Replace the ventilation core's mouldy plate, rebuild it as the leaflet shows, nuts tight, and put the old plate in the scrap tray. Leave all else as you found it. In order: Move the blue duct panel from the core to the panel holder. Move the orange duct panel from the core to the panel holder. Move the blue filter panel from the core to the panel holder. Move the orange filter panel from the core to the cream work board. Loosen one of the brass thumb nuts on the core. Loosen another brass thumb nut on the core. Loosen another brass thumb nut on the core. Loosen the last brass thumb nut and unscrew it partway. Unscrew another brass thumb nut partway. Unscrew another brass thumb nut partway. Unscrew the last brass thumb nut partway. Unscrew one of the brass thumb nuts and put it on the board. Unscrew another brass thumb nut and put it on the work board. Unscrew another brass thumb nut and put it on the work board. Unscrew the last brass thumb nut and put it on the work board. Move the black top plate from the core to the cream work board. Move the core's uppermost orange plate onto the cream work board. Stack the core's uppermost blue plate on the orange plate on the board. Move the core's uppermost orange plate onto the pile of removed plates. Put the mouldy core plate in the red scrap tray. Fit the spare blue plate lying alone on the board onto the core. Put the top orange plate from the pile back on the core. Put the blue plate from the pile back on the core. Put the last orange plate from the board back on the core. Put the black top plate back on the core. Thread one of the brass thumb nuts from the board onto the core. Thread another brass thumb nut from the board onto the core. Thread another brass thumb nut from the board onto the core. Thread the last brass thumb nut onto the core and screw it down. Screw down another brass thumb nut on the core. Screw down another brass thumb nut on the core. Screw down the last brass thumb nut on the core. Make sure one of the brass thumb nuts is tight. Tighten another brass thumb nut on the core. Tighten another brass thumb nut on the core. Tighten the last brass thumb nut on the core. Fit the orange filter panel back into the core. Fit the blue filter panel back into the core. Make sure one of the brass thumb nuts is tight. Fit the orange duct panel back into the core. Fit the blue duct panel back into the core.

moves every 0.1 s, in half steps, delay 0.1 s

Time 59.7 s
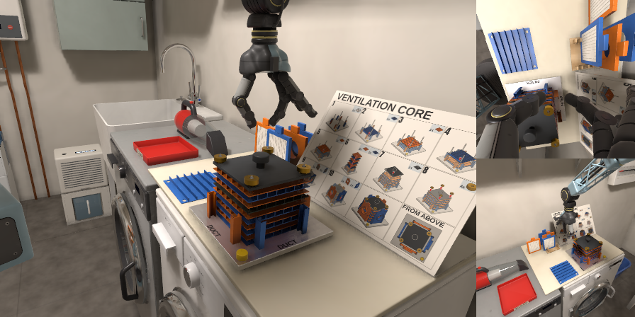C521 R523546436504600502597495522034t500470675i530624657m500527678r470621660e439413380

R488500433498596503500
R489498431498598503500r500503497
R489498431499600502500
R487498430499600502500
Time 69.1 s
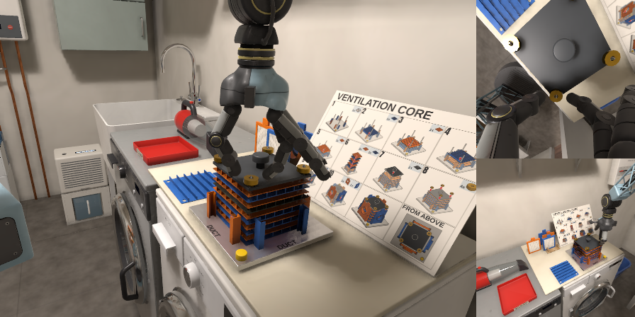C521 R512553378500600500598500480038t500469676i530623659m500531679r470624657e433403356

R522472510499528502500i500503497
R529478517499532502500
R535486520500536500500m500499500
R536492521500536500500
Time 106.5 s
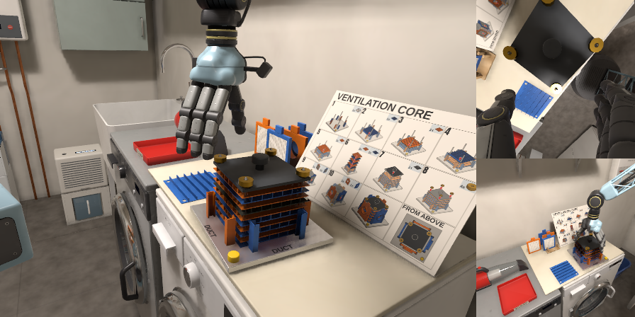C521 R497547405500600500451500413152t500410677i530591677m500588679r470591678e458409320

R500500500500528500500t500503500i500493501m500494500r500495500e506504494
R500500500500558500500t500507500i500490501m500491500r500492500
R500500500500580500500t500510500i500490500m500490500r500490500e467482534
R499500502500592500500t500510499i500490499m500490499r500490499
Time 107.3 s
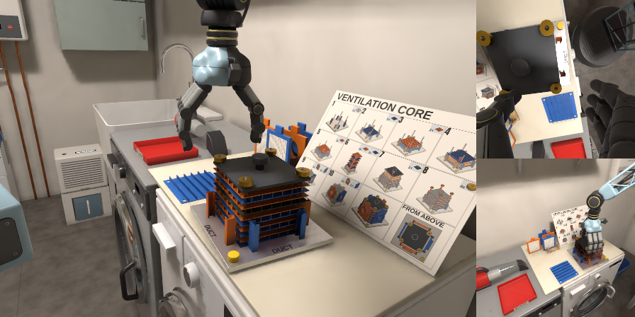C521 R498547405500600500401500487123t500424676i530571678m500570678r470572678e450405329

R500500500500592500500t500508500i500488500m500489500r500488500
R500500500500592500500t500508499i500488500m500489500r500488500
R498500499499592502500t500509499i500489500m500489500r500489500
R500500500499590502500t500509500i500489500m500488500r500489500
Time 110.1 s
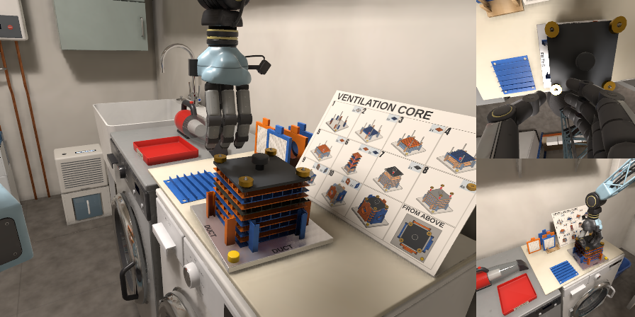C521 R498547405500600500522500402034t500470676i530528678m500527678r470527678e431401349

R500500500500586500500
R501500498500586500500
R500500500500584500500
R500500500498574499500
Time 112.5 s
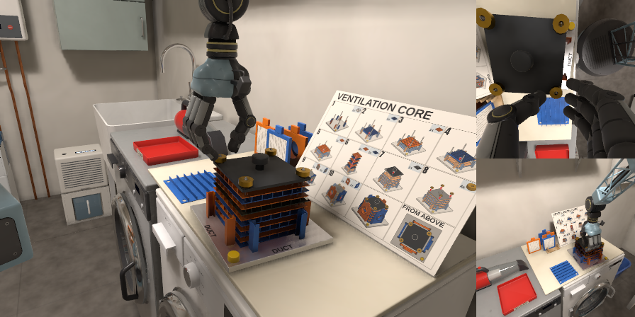C521 R498553405500600500409500459034t500470676i530528678m500527678r470527678e414407380

R500498500
hold
hold
R501508498t500503500i500496500m500497500r500496500
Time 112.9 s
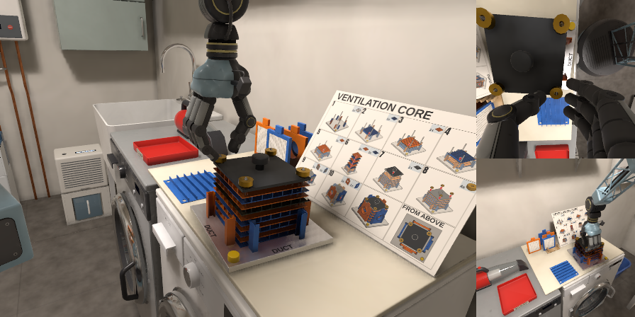C521 R498553405500600500409500459034t500470676i530528678m500527678r470527678e414407380

R504514498t500507500i500494500m500494500r500494500e502510520
R503516499t500505500m500491500e503510523
R500514500t500505500i500494500m500496500r500494500e504506514
R500510500t500505500i500495500m500501500r500495500e503504506
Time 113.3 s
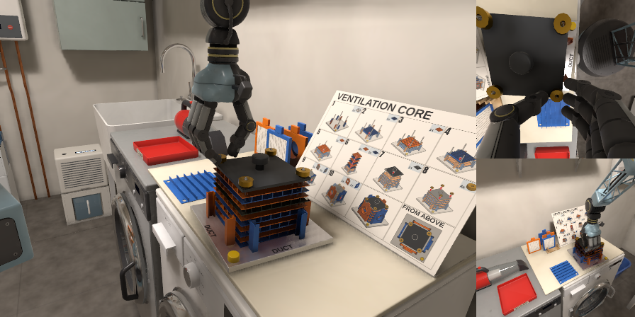C521 R498555404500600499409500459025t500475676i530523678m500523678r470523678e414409383

R502508501500496500500t500501500i500499500m500499500r500499500
R502504501500478500500t500503499i500499499m500496499r500499499
R500502500500456500500t500503499i500499499m500493499r500499499
R500502500503430499500t500506498i500497499m500491498r500497499
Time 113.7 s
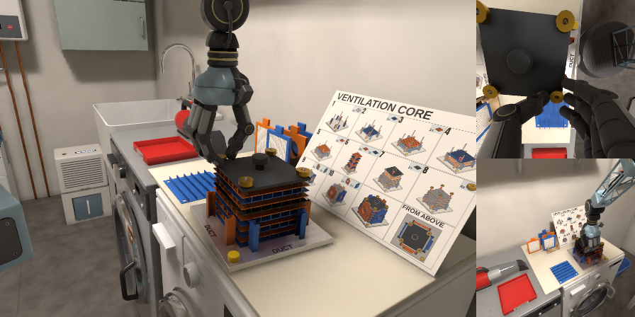C521 R498556405500600499412499453024t500477676i530519678m500525678r470519678e415409384

R500500500502410501500t500507498i500497499r500497499
R500498500500404500500i500497499
R499500502501404498500t500507497i500497499m500491497r500498499
R497498501501404498500t500508497r500498499
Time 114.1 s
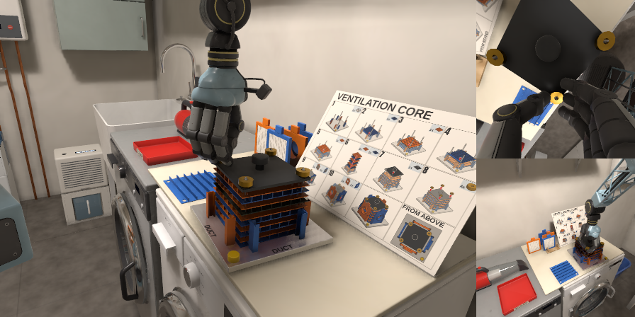C521 R498557404499600500455499411022t500479675i530516677m500523678r470516677e420407377

R497498498500404500500t500508497m500489497
R498500499500406500500t500509497i500498500r500498500
R497500498500408500500m500489497r500498500
R498500496500410500500t500510497
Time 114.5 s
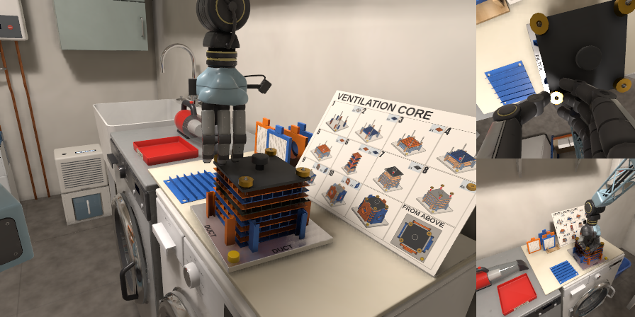C521 R498556405500600500524500403021t500479675i530514676m500524678r470515676e423405371

R498500496500410500500i500498500m500488497r500498500
R498498496502408501500
R500500496500408500500i500499499
R500500496500410500500
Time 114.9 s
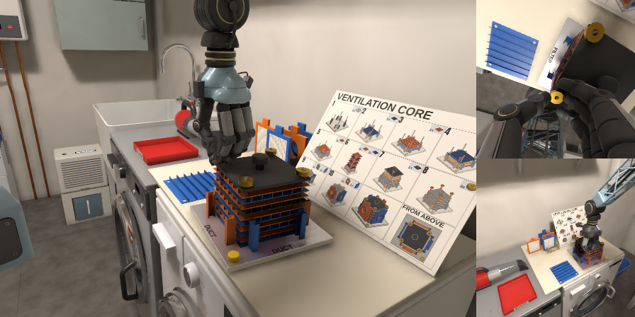C521 R497556405500600500580500440021t500480675i530512677m500524679r470513676e426404366

R500500496500410500500
R500500496500410500500t500509497
R500500496500410500500t500508497i500501501
R502500497500410500500
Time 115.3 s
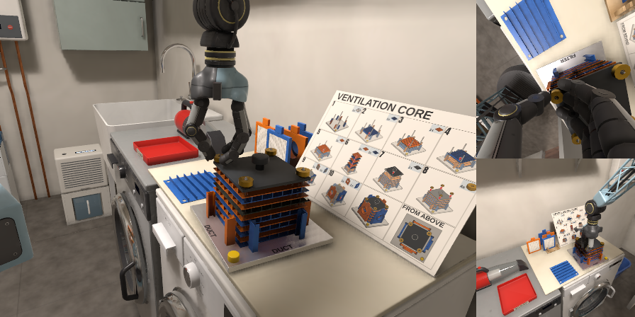C521 R497556404500600500600500503020t500479675i530512676m500523679r470512676e429403362

R502500497500410500500r500501500
R502500497500410500500
R502500497500412500500t500507498
R504500498500414500500
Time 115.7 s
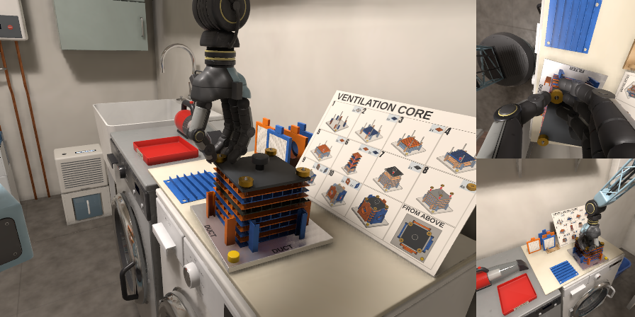C521 R497556404500600500576500565020t500479675i530513677m500523679r470513676e431403359

R504500498500414500500
R504500498500412500500m500489496
R504500498500412500500t500507498
R504500498500414500500t500506498
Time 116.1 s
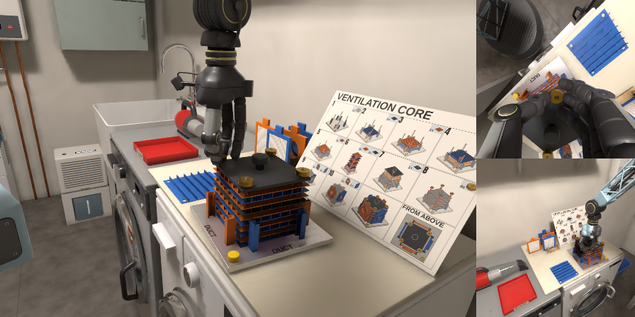C521 R497556404500600500520500598021t500479676i530513677m500523679r470513676e434403356

R504500498500412500500i500501500
R503500499500410500500t500505498
R503500499500410500500r500501500
R503500499500410500500
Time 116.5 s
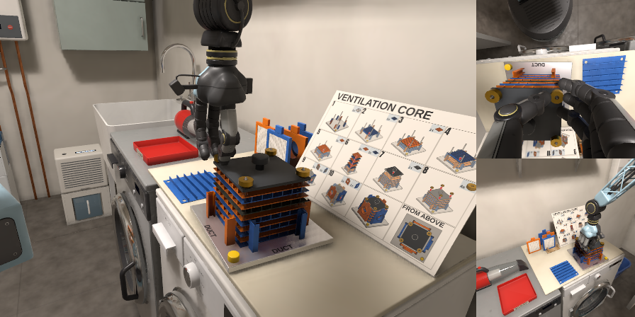C521 R498556404500600500456500590021t500480676i530513677m500524679r470513676e436403353

R503500499500410500500
R502500501500410500500t500507498i500499500m500487496r500499500
R502500501500410500500t500508498
R502500501500408500500i500498500m500486496
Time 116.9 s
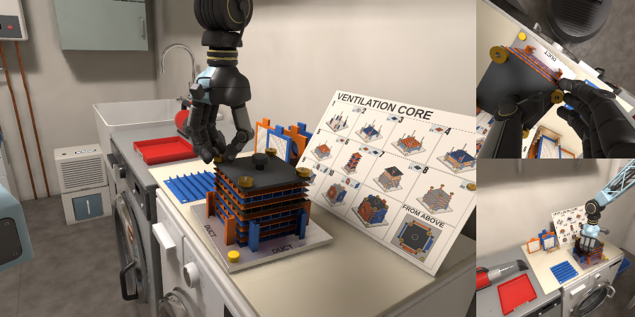C521 R498556404500600500409500543021t500480676i530514677m500524679r470514676e439403350

R502500501502408501500m500488496
R499500502502410501500t500506498i500500499
R499500502500410500500t500504499i500501501m500489497r500501501
R499500502500420500500t500502499i500503501m500491497r500502501
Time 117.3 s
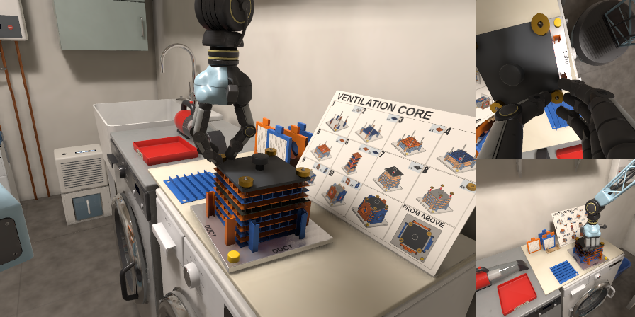C521 R498556404499600500403500476020t500480676i530512676m500524679r470513676e442404347

R500502500500448500500t500502499r500502501
R500502500500470500500t500502499i500502500r500502500
R500500500500480500500m500492498
R501502498500482500500t500504499m500490497e513502485
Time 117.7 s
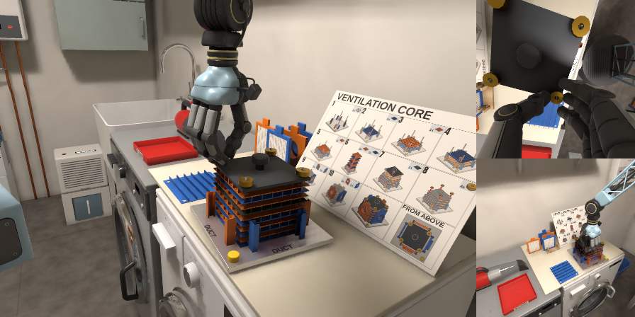C521 R498556405500600500422500438021t500479676i530515677m500524679r470515677e443404345

R500502500500482500500t500507498i500498500m500489497r500498500e526506471
R500502500500480500500t500509497i500497499m500488496r500497499e533508463
R500500500500480500500e534510462
R498502499500482500500t500507498m500489497r500499500e534512462
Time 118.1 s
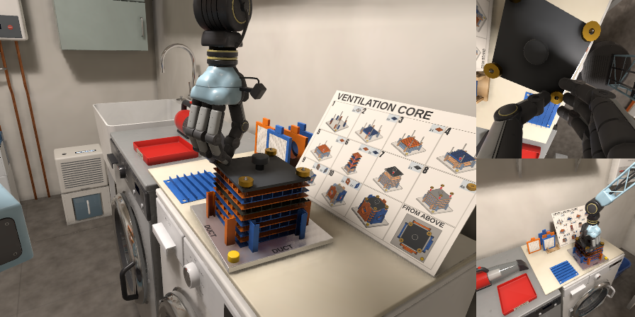C521 R498556405500600500432500427021t500479676i530514677m500523679r470514677e448405340

R499502497500482500500t500506498i500501500m500490497e536514461
R499500497499480502500r500501500e536516461
R500500500501486503500t500505498r500501500e530514469
R500502500502494501500m500490497
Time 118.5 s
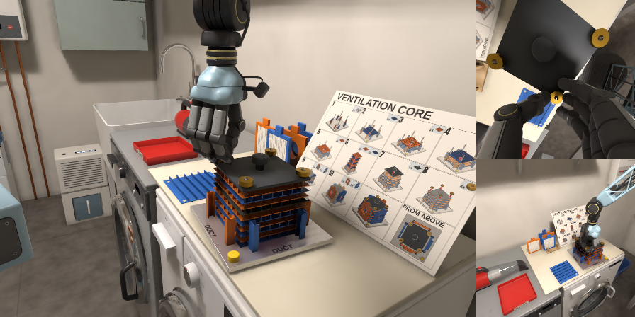C521 R498556405500600499443500418021t500479676i530513676m500523679r470513677e455407332

R500502500500498500500t500506498m500489497
R500500500t500507498i500499500
Rt500508497m500488496r500499500
Rt500504499m500494498
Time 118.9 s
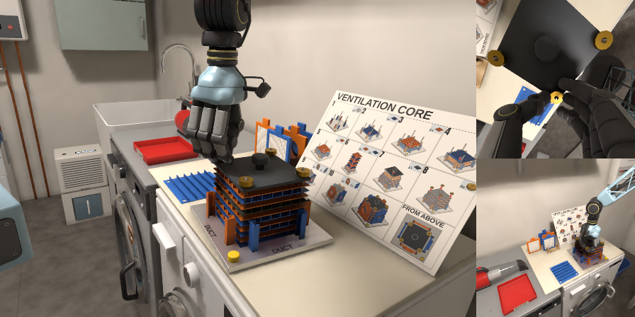C521 R498556405500600500445500416021t500479676i530514677m500523679r470514677e457408330

Rt500499500i500501500m500500499r500501500e508502491
R501494498m500501500
R501488498t500499500i500502500r500502500
R500484500500510500500t500499500i500502500m500501500r500502500
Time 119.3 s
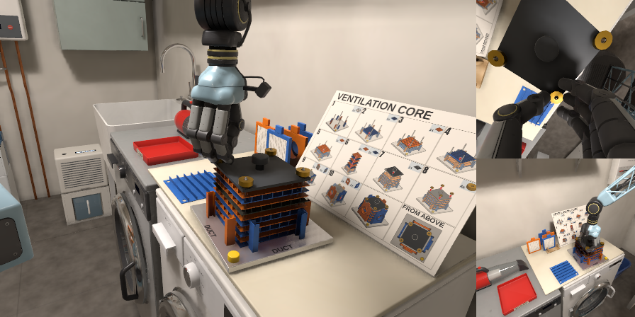C521 R498556404500600500445500416023t500478676i530514677m500524679r470514677e457409329

R499486502500530500500t500497500i500505501m500502500r500505501
R500490500500556500500t500494500i500510501m500505500r500509501
R500496500500578500500t500493500i500511501m500505499r500511501
R501498498500592500500m500502500
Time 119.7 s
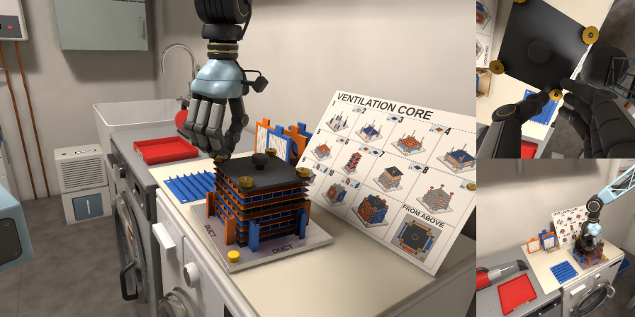C521 R498553404500600500428500430027t500475676i530519677m500526679r470519677e453407331

R501500498500596500500m500500499
R501500498500594500500i500502500m500499500
R501500498500592500500r500501500
R501500498500592500500
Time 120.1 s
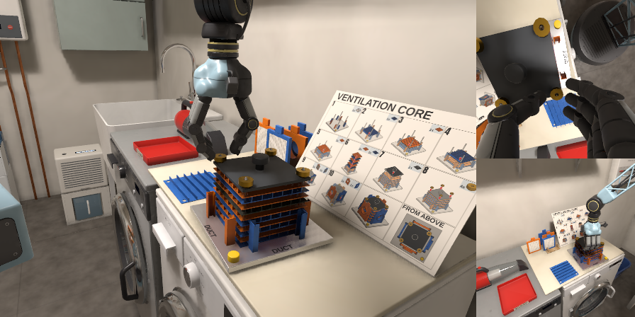C521 R498553404500600500400500493034t500470676i530527678m500528678r470527678e448404336

R499498497500590500500
R498498499499590502500
R498500499499592502500
R498500499498592499500
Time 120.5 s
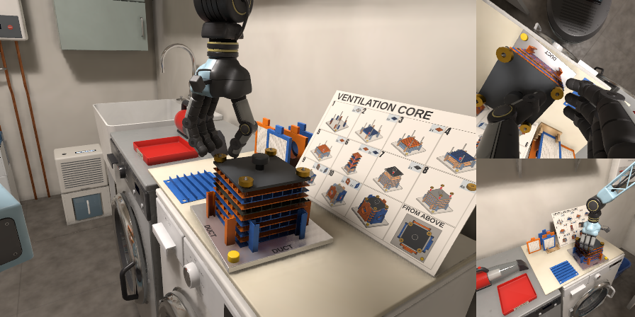C521 R498552404500600500418499557034t500470676i530527678m500528678r470527678e444403340

R498500499498590499500
R498500499500590500500
R498500499500590500500
R498500499500588500500
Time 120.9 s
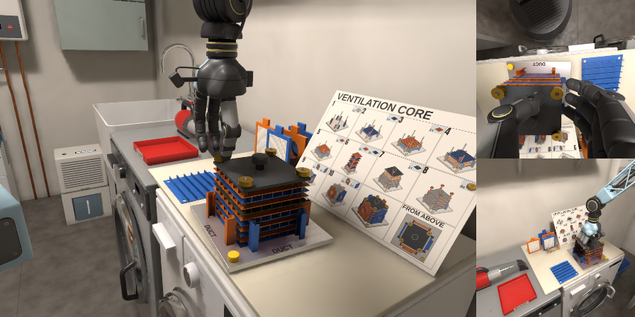C521 R498553404500600500473500596034t500470676i530527678m500528678r470527678e440403344

R497500501500586500500
R499500502500586500500
R499500502500588500500
R497500501500588500500
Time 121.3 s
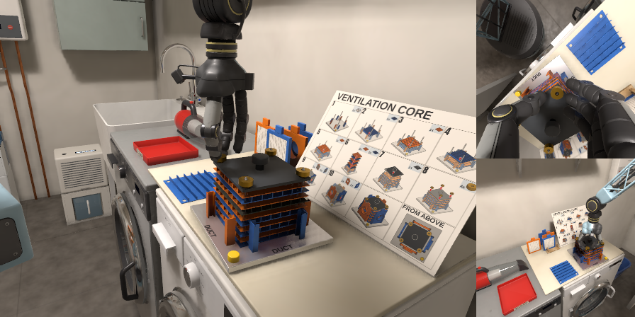C521 R497553404500600500537500593034t500470676i530527678m500528678r470527678e438402347

R500500500500586500500
R500498500500586500500
R499498502500586500500e495500504
R499500502500586500500
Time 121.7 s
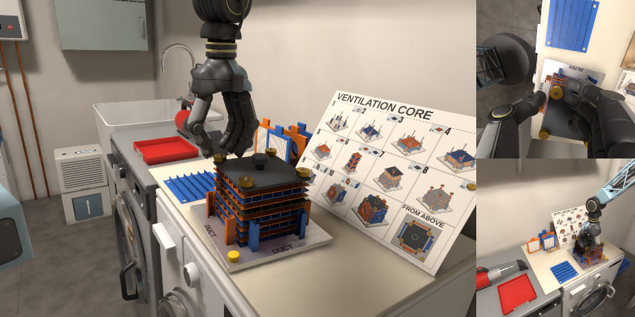C521 R497553404500600500586500551034t500470676i530527678m500528678r470527678e435402349

R500500500500588500500
R499500502500588500500
R499500502500586500500
R501500503500586500500
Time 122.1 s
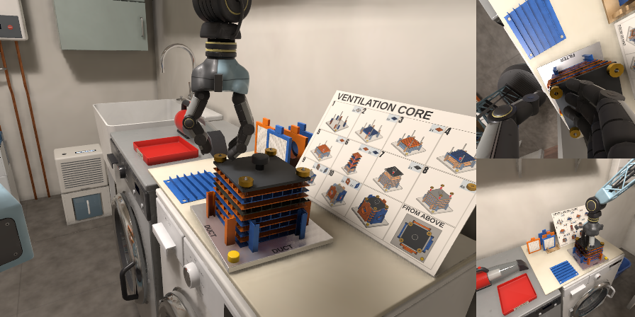C521 R497553404500600500599500488034t500470676i530527678m500528678r470527678e434402351

R501500503500586500500
R501500503500586500500
R502500501500588500500
R502500501500588500500
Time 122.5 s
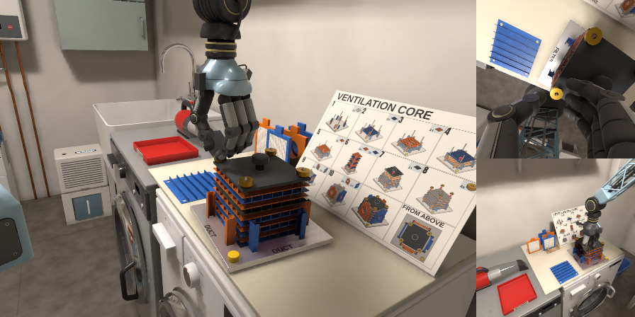C521 R497553405500600500572500431034t500470676i530527678m500528678r470527678e432402354

R502500501500586500500
R502500501500586500500
R503500499500586500500
R501500498500586500500
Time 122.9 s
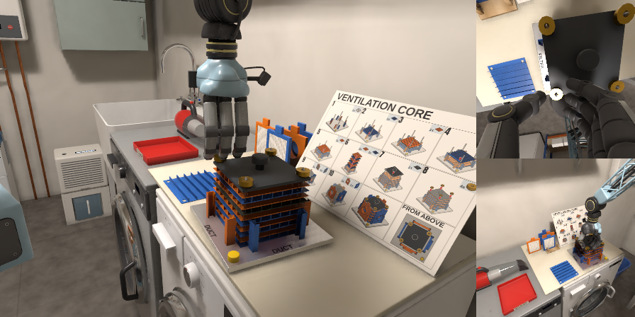C521 R498553405500600500515500401034t500470676i530527678m500528678r470527678e431402356

R500500500499586502500
R502500501499588502500
R503500499498588499500
R501500498498578499500
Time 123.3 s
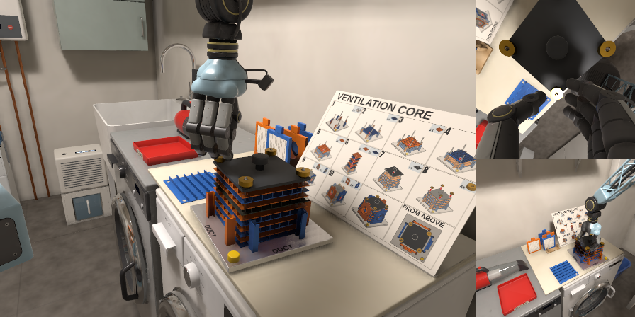C521 R498553405499600500452500412034t500470676i530527678m500528678r470527678e429402359

R500500500500552500500
R500500500500528500500e493500512
R501500498500516500500e484502523
R498500499500514500500e478506534
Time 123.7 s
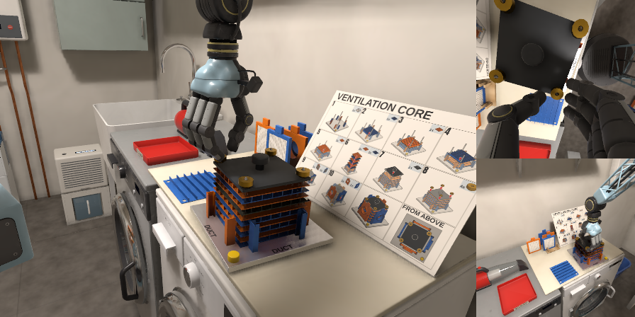C521 R498553405500600500420500439034t500470676i530527678m500528678r470527678e427403362

R500500500500516500500e475508534
R500500500500516500500e475508534
R500500500500516500500e476508537
R500500500500516500500e475510539
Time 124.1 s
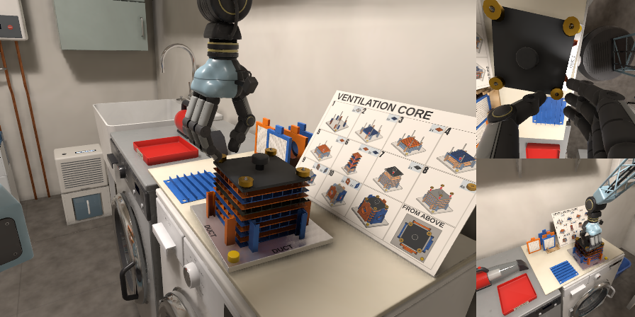C521 R498553404500600500414500449034t500470676i530527678m500528678r470527678e422404369

R500500500500516500500e475512539
R500502500498516499500e475512539
R500500500498516499500e477514540
R500500500500516500500e479514536
